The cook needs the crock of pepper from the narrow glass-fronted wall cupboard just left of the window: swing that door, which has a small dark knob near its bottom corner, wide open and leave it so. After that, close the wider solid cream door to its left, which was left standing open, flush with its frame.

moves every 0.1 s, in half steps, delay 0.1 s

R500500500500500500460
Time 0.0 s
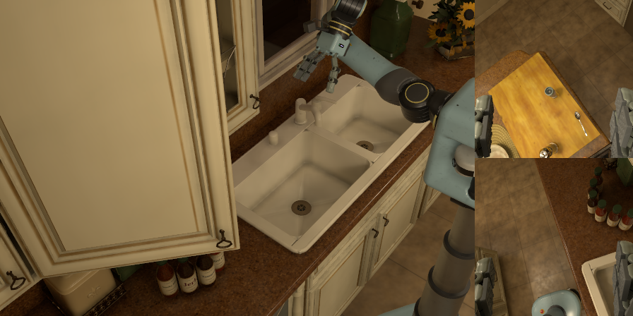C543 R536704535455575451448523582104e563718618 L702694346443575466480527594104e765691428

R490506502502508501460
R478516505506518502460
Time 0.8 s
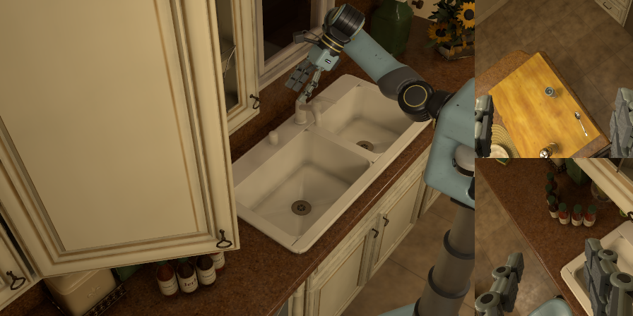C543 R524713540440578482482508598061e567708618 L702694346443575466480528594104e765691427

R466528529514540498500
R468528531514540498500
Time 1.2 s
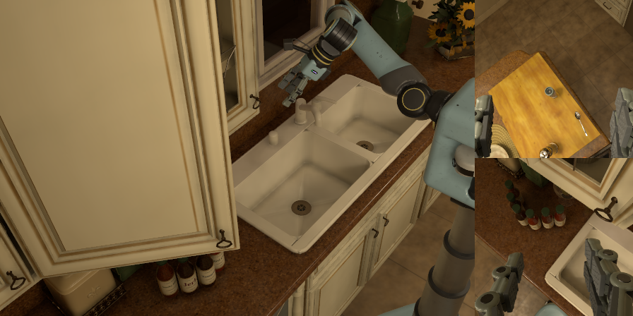C543 R517719546440580507510499600061e569700615 L702694346443575466480528594104e765691427

R472528531515538497500
R472528531515538497500
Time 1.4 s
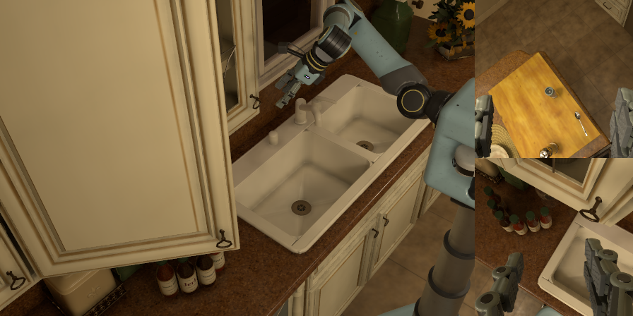C543 R514721548441580516520495598061e568698614 L702694346443575466480528594104e765691427

R473530530517538498500
R473532530517538498500
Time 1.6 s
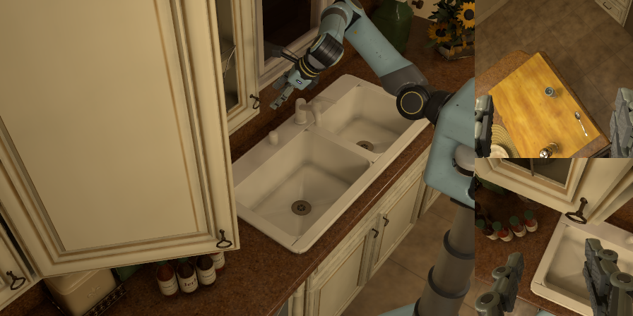C543 R511724552445579528532489594061e568694611 L702694346443575466480528594104e765691427

R473534530515536497500
R473534527515532497500
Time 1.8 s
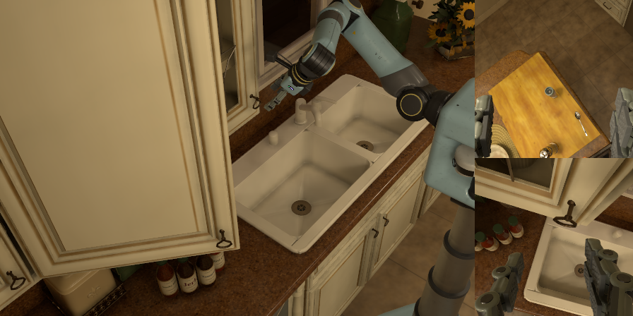C543 R508729555452577542547482586061e564690605 L702694346443575466480528594104e765691427

R481526521510522498500
R491512511506510499500
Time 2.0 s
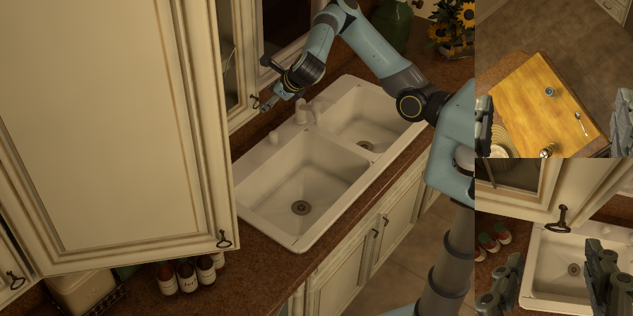C543 R505732558457576549555478581061e562689602 L702694346443575466480527594104e765691427

hold
hold
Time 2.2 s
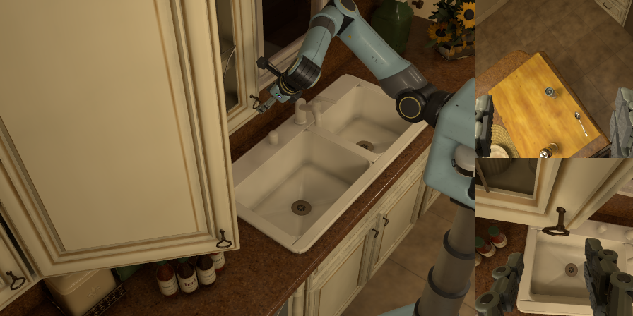C543 R505732558458575551556478580061e562690602 L702694346443575466480527594104e765691427

hold
hold
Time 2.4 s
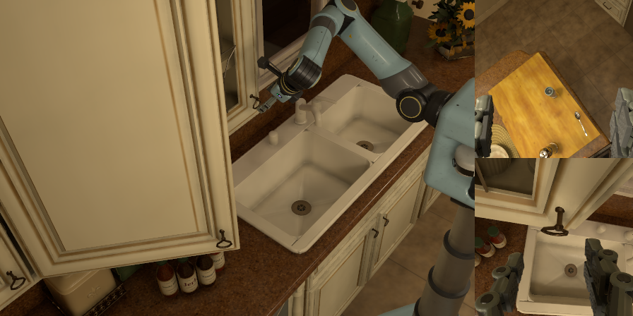C543 R505732558458575550556478580061e562689602 L702694346443575466480527594104e765691427

R487518510505508497500
R477534522512514494500
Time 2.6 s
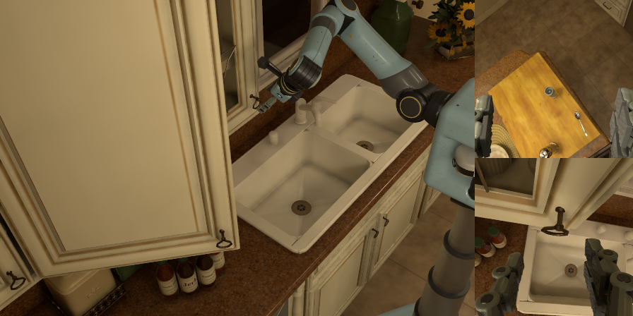C543 R505733559459575552557476579061e561690602 L702694346443575466480527594104e765691427

R473542527516518493500
R476540527516518493500
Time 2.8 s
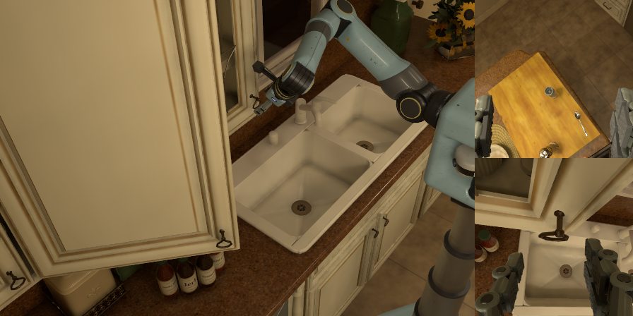C543 R502736561463573557560472575061e559691601 L702694346443575466480527594104e765691427

R483532525515516494500
R488524521512512494500
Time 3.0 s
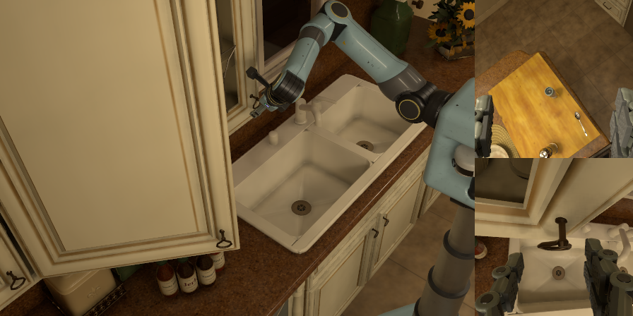C543 R500741564469571563564466569061e556692598 L702694346443575466480527594104e765691427

R493516518508508496500
R497510513505506497500
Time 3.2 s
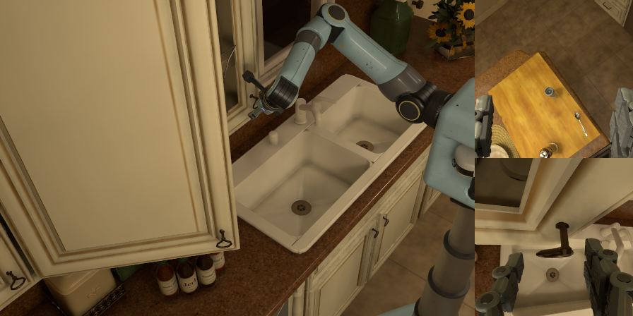C543 R499743566473569568566462565061e554693596 L702694346443575466480527594104e765691427

R499504507
hold
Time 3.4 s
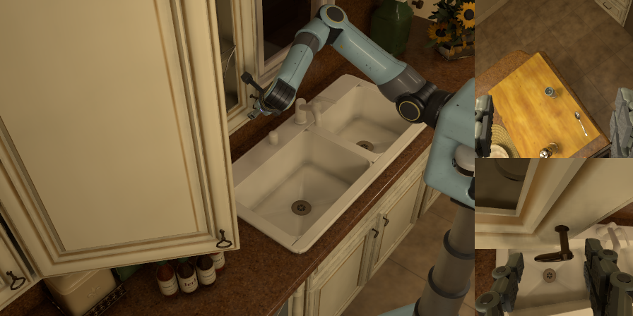C543 R499744567475568569566461563061e553694595 L702694346443575466480527594104e765691427

R500500500
R500500500502500501460
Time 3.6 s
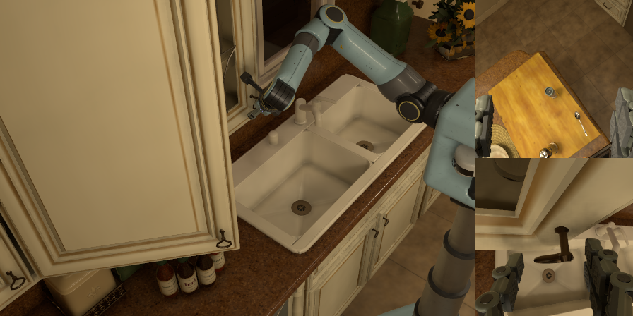C543 R499744567475568569566461563061e553694596 L702694346443575466480527594104e765691427

R499500502502500501460
R499500502500500500460
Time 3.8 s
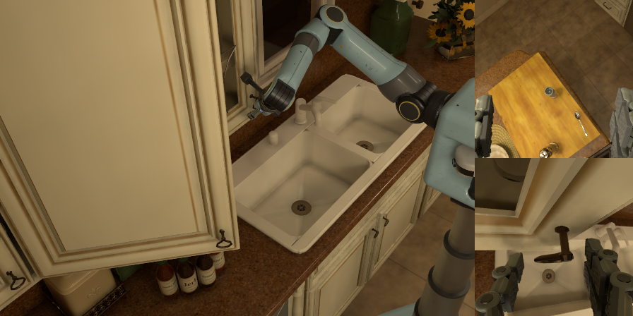C543 R498744567474567569567460563061e553694595 L702694346443575466480527594104e765691427

hold
hold
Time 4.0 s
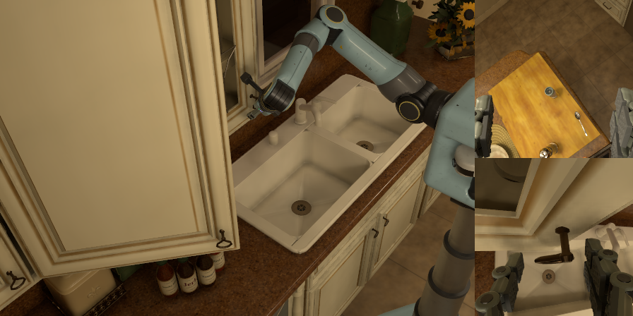C543 R498744567475568569567460563061e553694595 L702694346443575466480527594104e765691427

hold
R502500501500500500460
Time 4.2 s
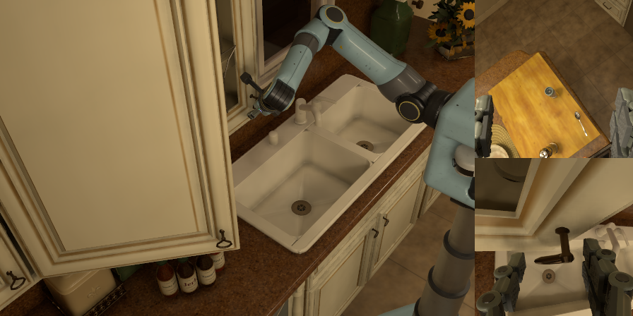C543 R498744567475568569567461563047e553694595 L702694346443575466480527594104e765691427

R500500500500500500460
R498502499500500500464
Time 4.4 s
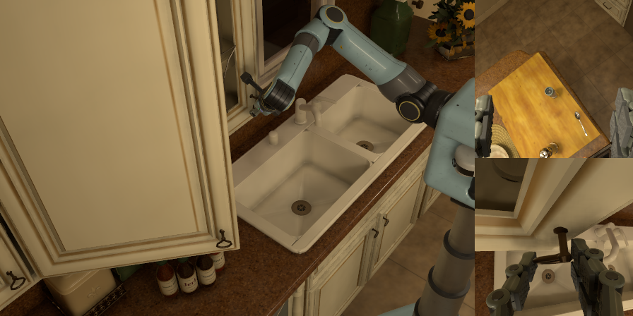C543 R499744567475568569567461563036e553694596 L702694346443575466480527594104e765691427

hold
hold
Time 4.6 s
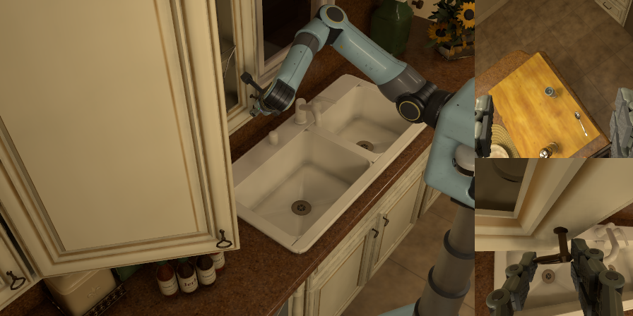C543 R499744567475568569567460563035e553694595 L702694346443575466480528594104e765691427

hold
hold
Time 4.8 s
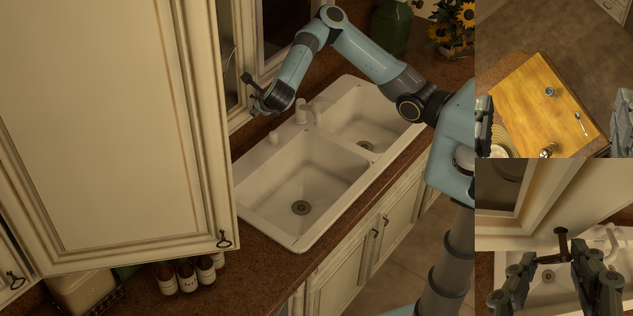C543 R499744567475568569567460563035e553694595 L702694346443575466480527594104e765691427

R499502502
R500502500
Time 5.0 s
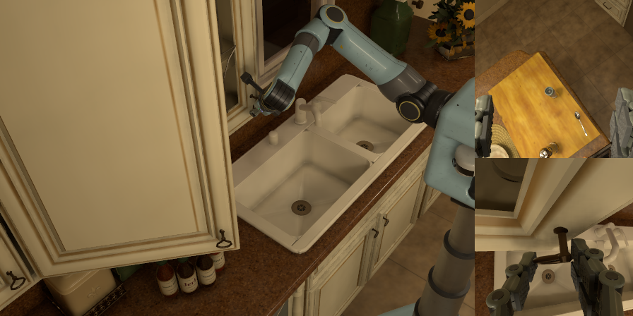C543 R499744567475568569567460563035e553694595 L702694346443575466480527594104e765691427

R501502496499502502500
R506502489497504503500
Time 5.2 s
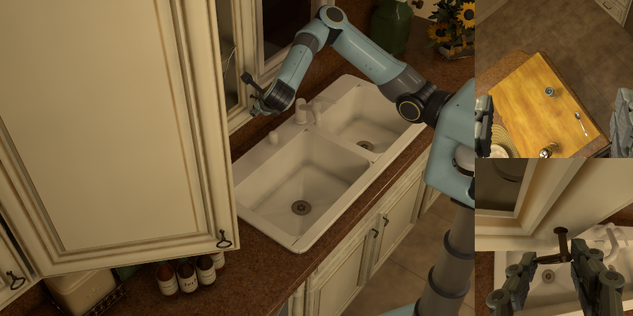C543 R499744567475568569567461563035e553694595 L702694346443575466480527594104e765691427

R513502480497510507500
R520502472494514511500
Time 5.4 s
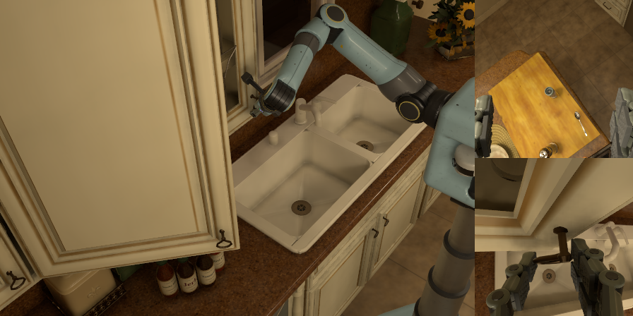C543 R500744566476567570570462561036e553690593 L702694347443575466480528594104e765691427

R523502465494516513500
R524502460494516513500
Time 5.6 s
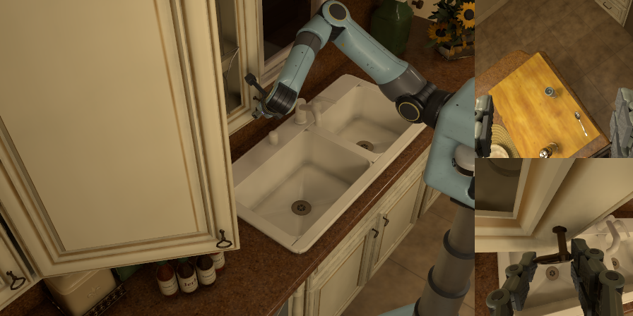C543 R501744563477568570573465558036e554688591 L702694346443575466480528594104e765691428

R523500459494518513500
R520500459494518513500
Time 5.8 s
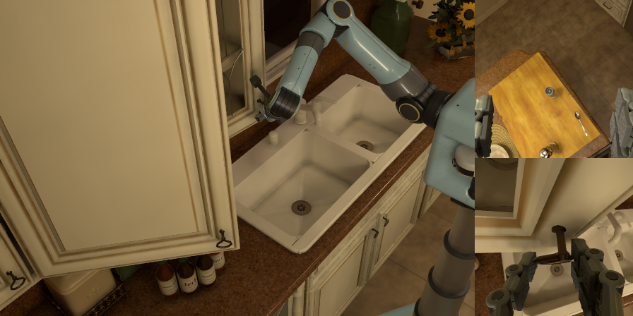C543 R505744558479567571580470552036e556680582 L702694346443575466480528594104e765691428

R517498463496518515500
R516498464497516513500
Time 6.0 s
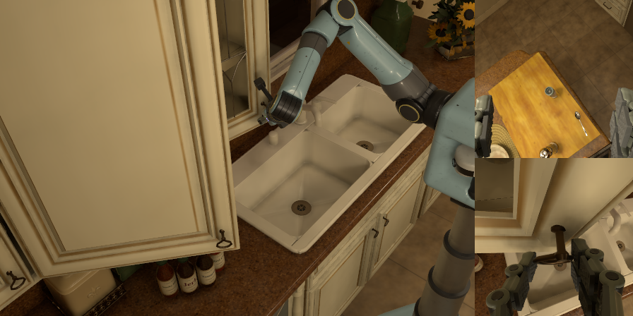C543 R506745555481567572583472548036e556678579 L702694346443575466480528594104e765691428

R511496470498512512500
R508496481498506509500
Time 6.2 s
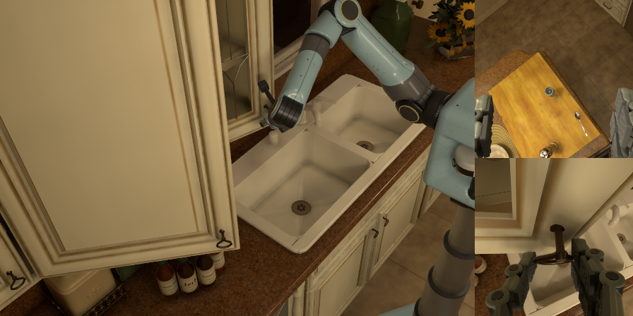C543 R508745552484567572587475543036e557674572 L702694346443575466480528594104e765691428

R503496490498502506500
R502494494498498506524
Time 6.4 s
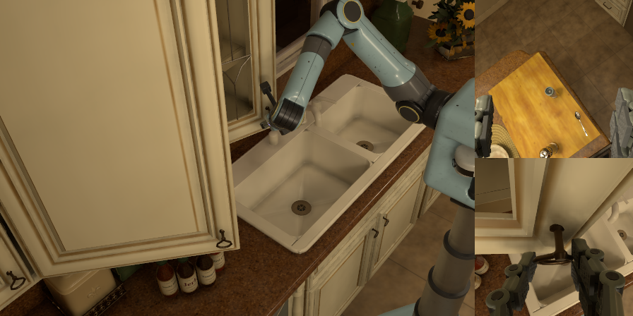C543 R508745550484567573588477541036e558672568 L702694346443575466480528594104e765691427

R506488487494488508500
R509480479490478510500
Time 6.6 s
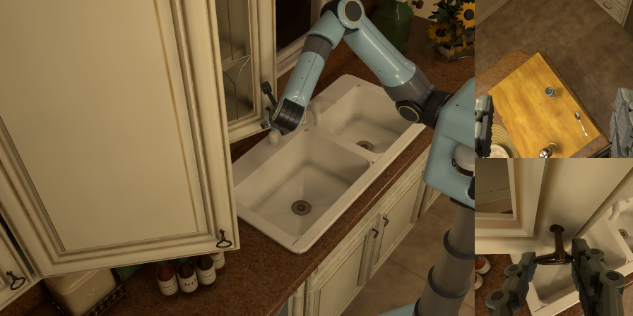C543 R508744550482567572588478542040e558672568 L702694346443575466480528594104e765691427

R508484483492482507500
hold
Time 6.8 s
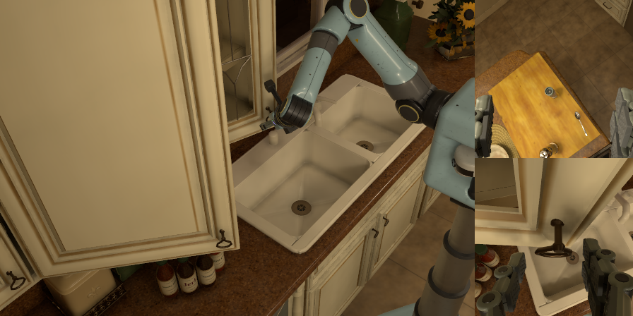C543 R510742547474569567585483550061e562669570 L703694346443575466480527594104e765691427

R499500502500498500500
R496502502
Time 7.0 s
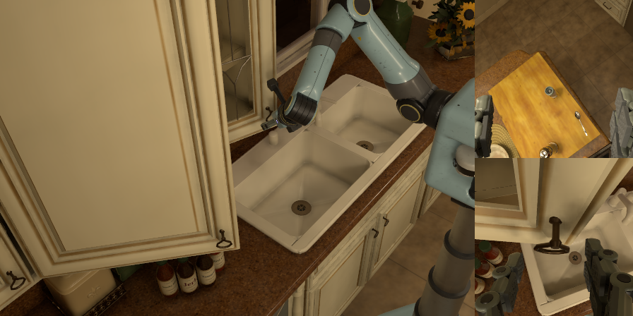C543 R510742547473569567584484551061e563668570 L703694346443575466480527594104e765691427

hold
hold
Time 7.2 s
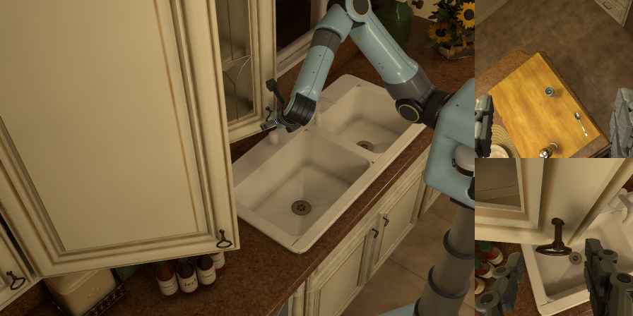C543 R509742547473569567584483551061e562669570 L702694346443575466480527594104e765691427

hold
hold
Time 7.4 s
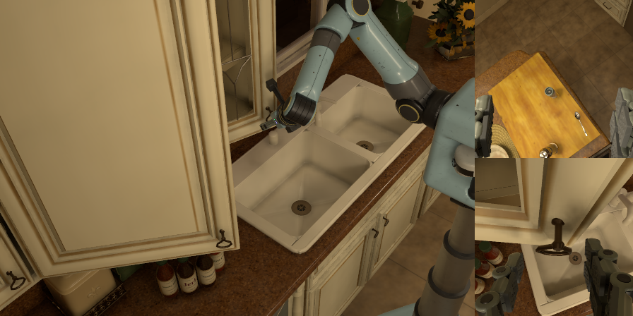C543 R509742547473569567584483551061e562669570 L702694346443575466480527594104e765691427

R509480505496488502500
R519458508495476503500
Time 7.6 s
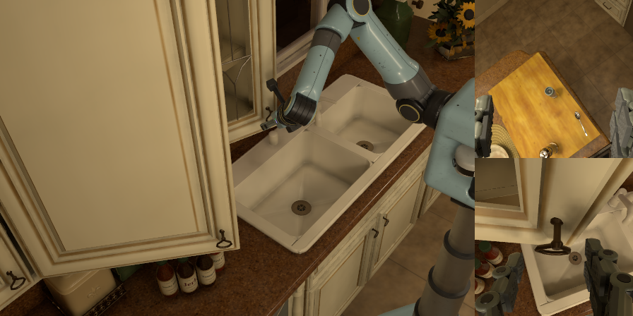C543 R510741547471569566583484554061e564668572 L702694346443575466480527594104e765691428

R529442515493470505500
R534436522493468505500
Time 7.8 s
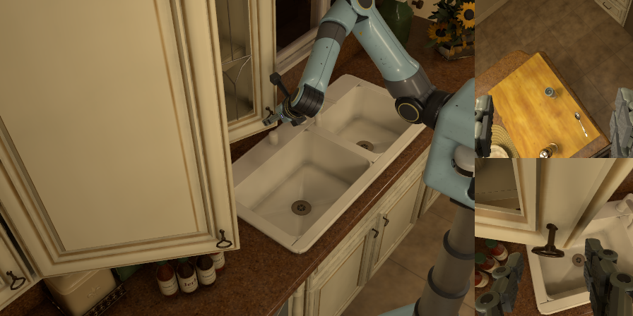C543 R513735548463570561577487562061e569668580 L702694346443575466480527594104e765691427

R534430528493466505500
R532426531493464505478
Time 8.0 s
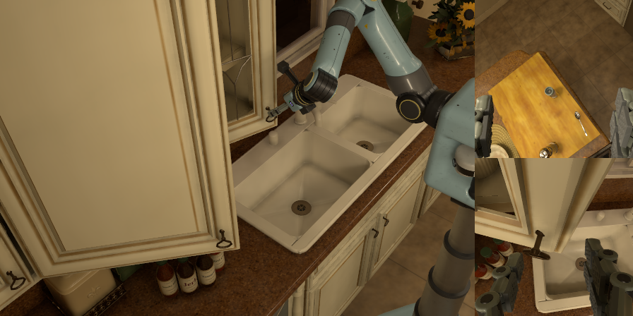C543 R516727551454571554569490572061e574670591 L703694346443575466480527594104e765691427

R528420535493462505500
R523416539493460505460
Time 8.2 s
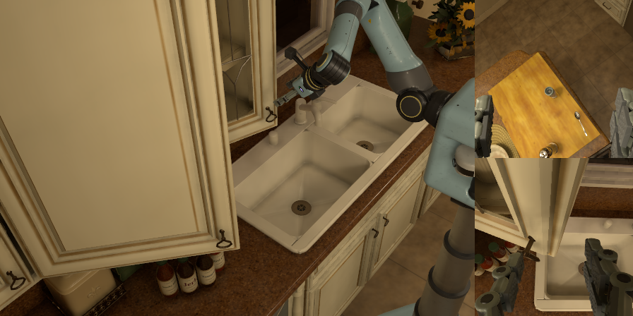C543 R519719554446571545559493581053e579675602 L702694346443575466480527594104e765691427

R515414543492460504463
R501414547492460504460
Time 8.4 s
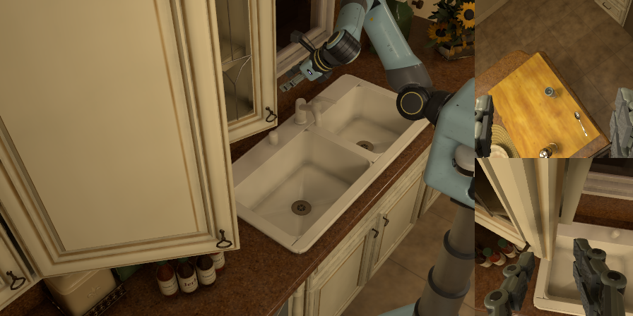C543 R521710558439571535546497589026e582684612 L702694346443575466480527594104e765691427

R487416551492460504500
R473422553492462504500
